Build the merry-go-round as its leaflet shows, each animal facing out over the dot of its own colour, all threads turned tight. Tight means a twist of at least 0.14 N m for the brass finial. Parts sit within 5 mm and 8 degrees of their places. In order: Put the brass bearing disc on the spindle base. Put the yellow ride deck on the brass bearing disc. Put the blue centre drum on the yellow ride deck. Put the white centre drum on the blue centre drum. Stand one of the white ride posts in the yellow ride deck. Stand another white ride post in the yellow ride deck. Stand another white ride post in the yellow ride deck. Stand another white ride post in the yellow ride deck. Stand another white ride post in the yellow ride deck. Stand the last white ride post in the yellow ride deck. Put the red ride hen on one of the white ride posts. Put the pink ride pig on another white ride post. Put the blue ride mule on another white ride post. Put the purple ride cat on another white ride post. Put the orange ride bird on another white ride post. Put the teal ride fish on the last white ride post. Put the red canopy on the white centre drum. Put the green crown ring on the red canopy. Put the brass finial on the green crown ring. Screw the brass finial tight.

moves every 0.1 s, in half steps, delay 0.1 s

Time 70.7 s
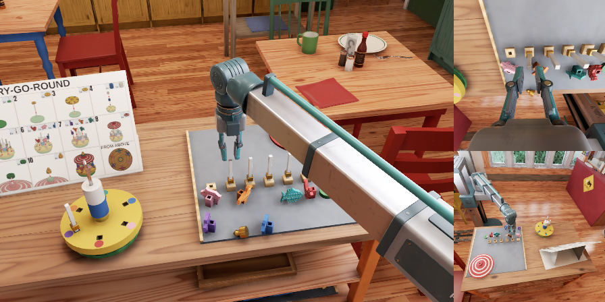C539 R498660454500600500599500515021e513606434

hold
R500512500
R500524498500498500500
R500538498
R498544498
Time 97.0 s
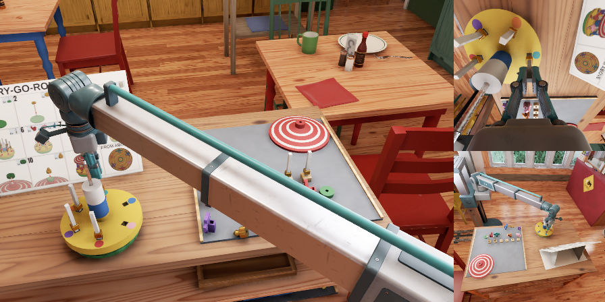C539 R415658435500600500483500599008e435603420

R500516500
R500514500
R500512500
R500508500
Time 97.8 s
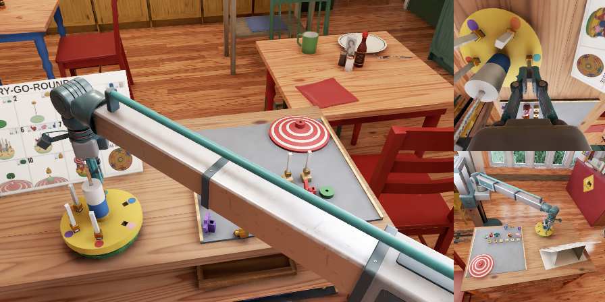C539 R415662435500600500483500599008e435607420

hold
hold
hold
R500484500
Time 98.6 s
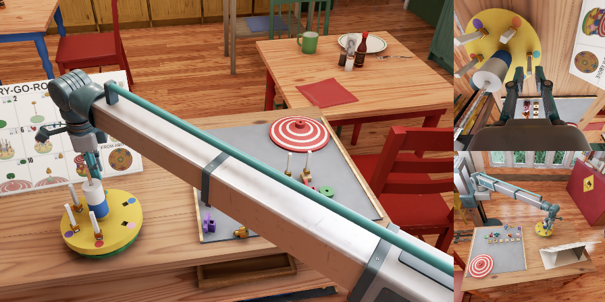C539 R416655435500600500483500599021e435602420

R587432518
R619468525
R632494528
R638510530
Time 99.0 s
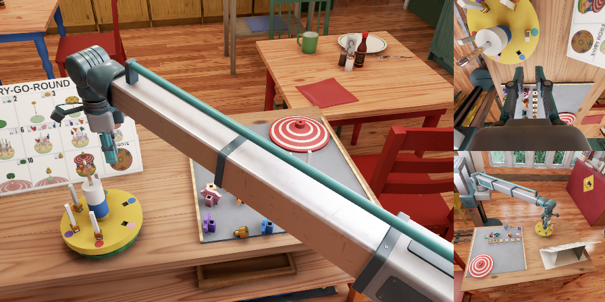C539 R429645438500600500483500599021e446592422

R638516530
R638516530
R638516530500502500500
R638516530
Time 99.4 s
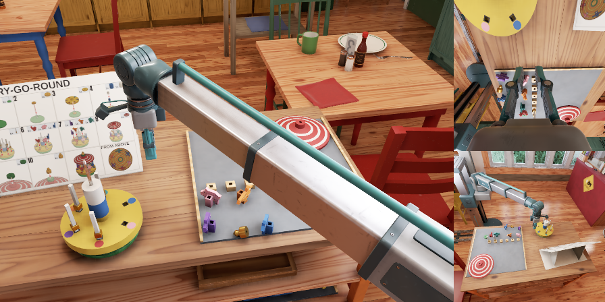C539 R452647442500600500483500599021e468594425

R640518530
R640516530
R640516530
R640516530
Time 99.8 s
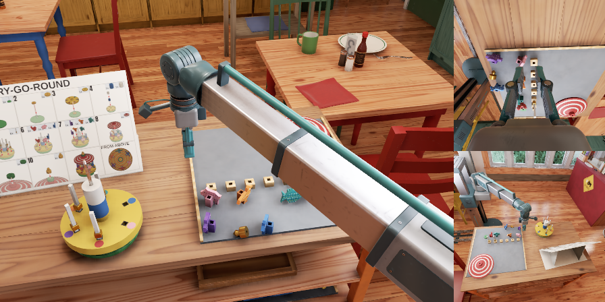C539 R475650447499600500484500599021e489596428

R640516530
R640516530
R638516530
R638516530
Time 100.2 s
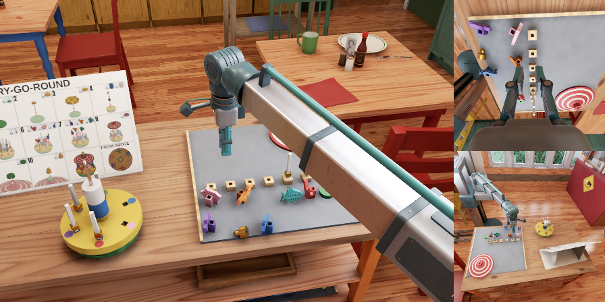C539 R498652452499600500484500599021e510599431

R638516530
R638516530
R636516530
R624516527
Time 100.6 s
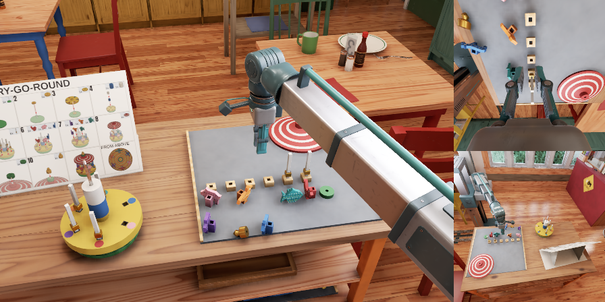C539 R521655457499600500484500599021e530601435

R607514522
R577518516
R547524509
R522524506
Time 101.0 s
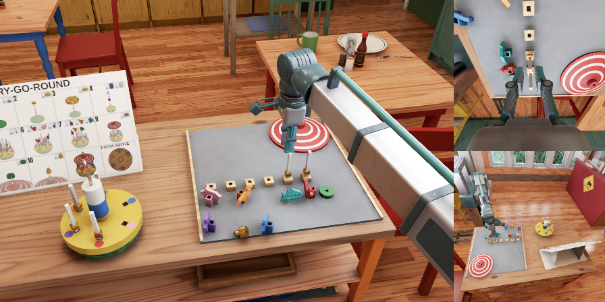C539 R537658460499600500484500599021e547603437

hold
hold
hold
R500512500
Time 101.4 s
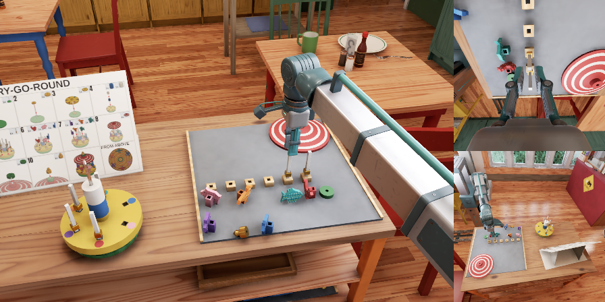C539 R539660461500600500484500599021e549606438

R502524500
R502538500
R502544500
R500540500
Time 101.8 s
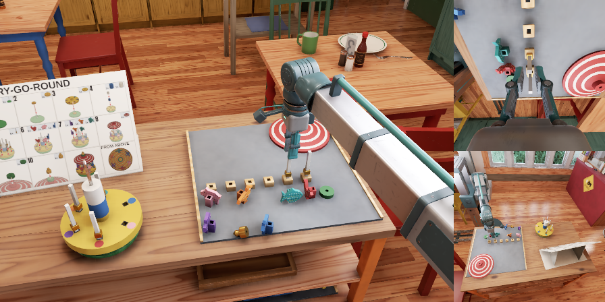C539 R539664461500600500484500599021e549609438

R500532500
hold
R500508500
hold
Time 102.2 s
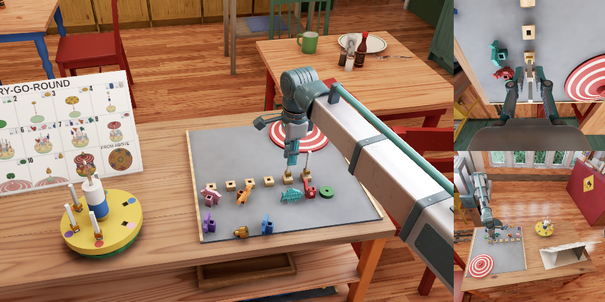C539 R539669461500600500484500599021e549614438

R500502500500500500479
hold
hold
hold
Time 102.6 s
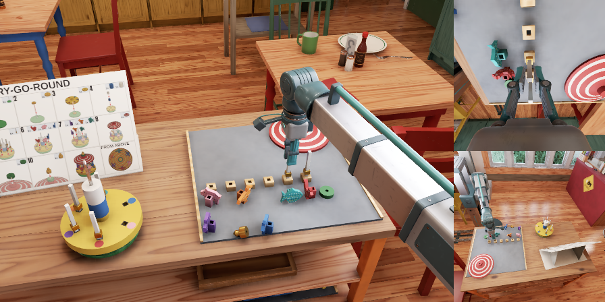C539 R539669461500600500484500599011e549614438

hold
hold
hold
hold
R500480500
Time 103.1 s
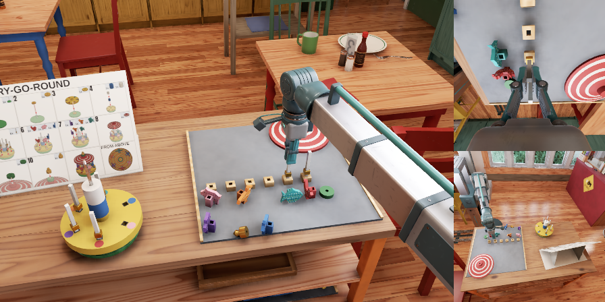C539 R539669461500600500484500599008e549614438

R498456500
R490424495500502500500
R477406488500504500500
R446412474500508500500
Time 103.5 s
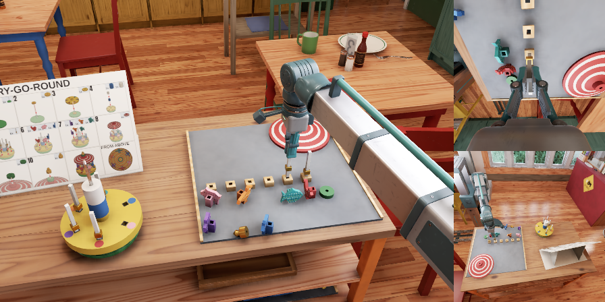C539 R539662460500600500485500599008e549609438

R413432460500512500500
R385462448500514500500
R374482443500516500500
R372496441500518500500
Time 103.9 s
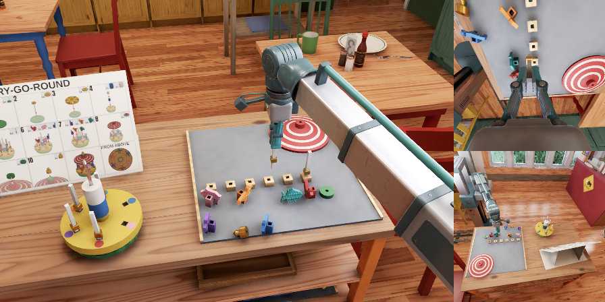C539 R525651454500600500491500600008e539598433

R370498440500518500500
R370500440500518500500
R368500440500518502500
R370502438500518502500
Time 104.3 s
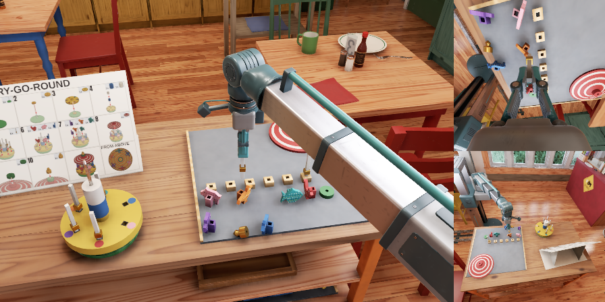C539 R503651445501600500501500600008e520598425

R370500438500518502500
R370500438500518500500
R370500440500518500500
R370500440500518502500
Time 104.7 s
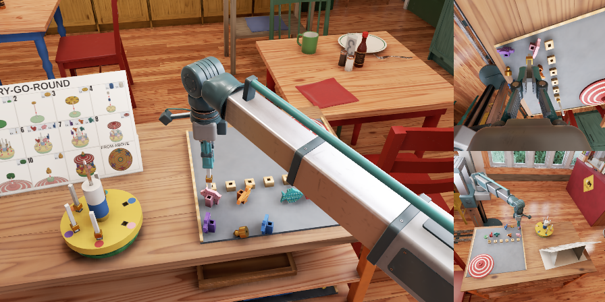C539 R482651435501600501512499599008e501598417

R370500440500518502500
R370500438498518502500
R368500438498518500500
R370500438498518500500
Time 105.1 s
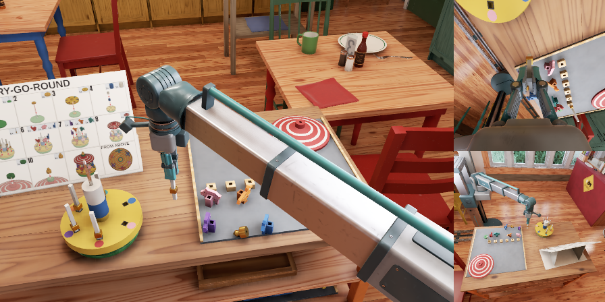C539 R461651425500600500522500598008e482598409

R374500441500518500500
R387502448500516502500
R407504457500514502500
R434512469
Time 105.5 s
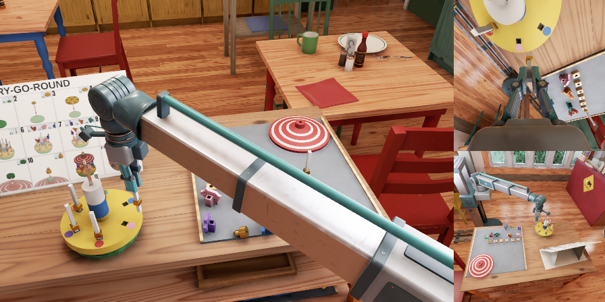C539 R441651416501600500531500595008e462597402

R461520481500506500500
R481518491
R494512498
hold
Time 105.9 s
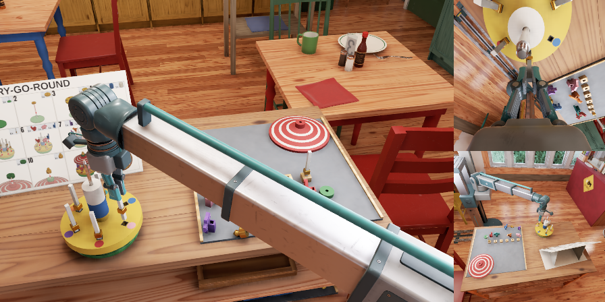C539 R434654413501600500535500594008e454600399

hold
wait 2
R500504500500498500500
R498510500
R498514498
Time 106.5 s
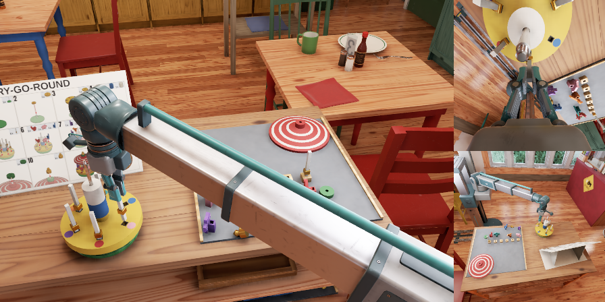C539 R434654413500600500534500594008e454600399

R498514498500498500500
R498514498
R500514500
R500516500
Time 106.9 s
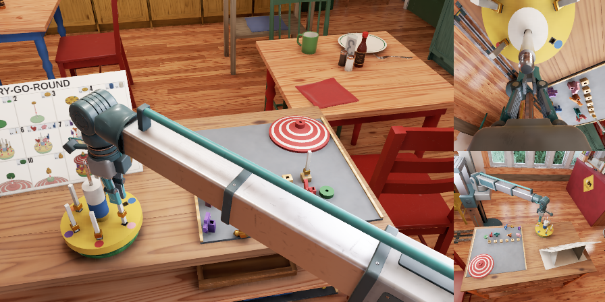C539 R433657413500600500533500594008e454602398

R500516500
R500514500
R500514500
R500514500
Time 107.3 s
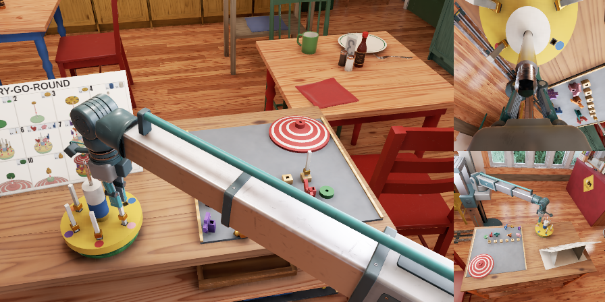C539 R433659413500600500533500594008e454604398

R500516500
R500514500
R500510500
hold
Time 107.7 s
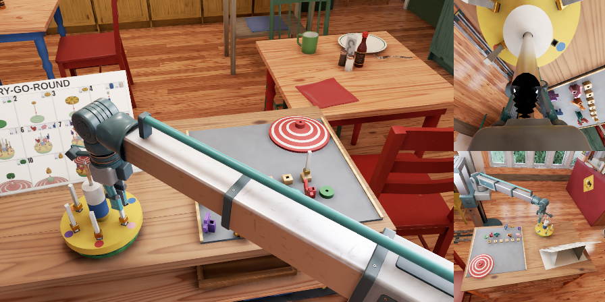C539 R433661413500600500533500594008e454606398

hold
hold
R500500500500498500513
hold
hold
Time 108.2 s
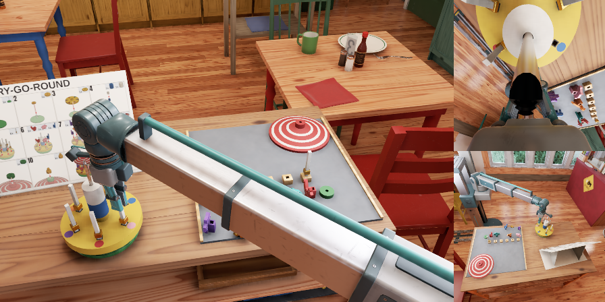C539 R433662413500600500533500594009e454607398

hold
R500494500
R500476500
R502450500
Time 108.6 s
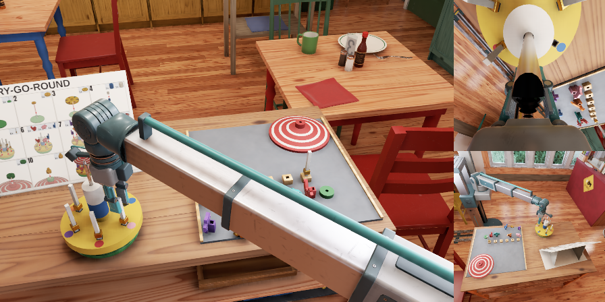C539 R433661413500600500532500595021e454607398

R512420505
R529406512500498500500
R564420529500494500500
R597448541500488500500
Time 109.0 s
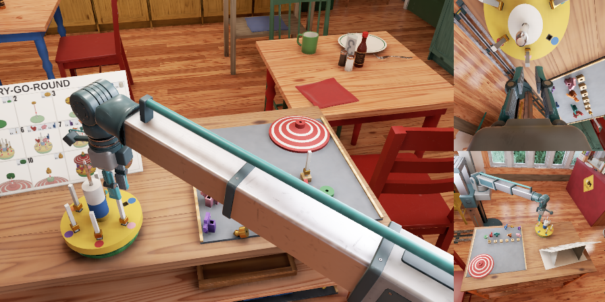C539 R436649414500600500532500595021e455598399

R621482551500486500500
R630502556500484500500
R632512556500484500500
R634514558500484500500
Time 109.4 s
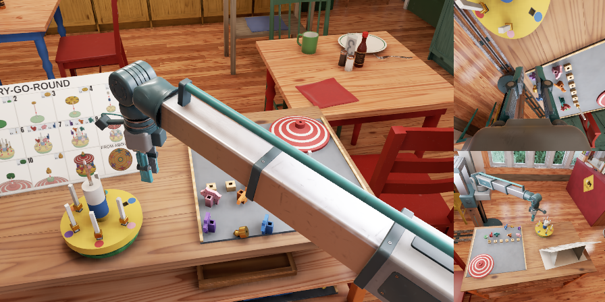C539 R455646422500600500524500597021e471593405

R634516558500484500500
R634516558500484500500
R632516558500484498500
R632516558500484498500
